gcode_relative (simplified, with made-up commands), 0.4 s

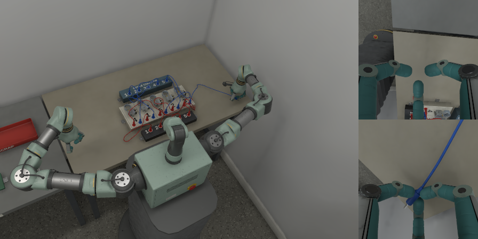R 376 -676 50, 0 0 -100, 45 -89 0, 10, tips 0 -15 132, 10 6 131, -11 7 131. L 393 327 187, 0 1 -100, 81 58 0, 24, tips 0 20 133, 17 -10 132, -17 -10 133. Base. Camera -447 385 1540, 45 -36 -81, -49 -86 11

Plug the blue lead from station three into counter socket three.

T1 G91 G1 X47.8 Y66.1 Z64.2 A-7.1 B-4.9 C-13.9 S0.0
T1 M100 (thumb) 0.0 -1.0 0.1
T1 M100 (index) 1.1 -1.0 0.5
T1 M100 (middle) -0.2 -0.3 1.0
T2 G91 G1 X0.0 Y0.0 Z0.0 A0.0 B0.0 C0.0 S24.0
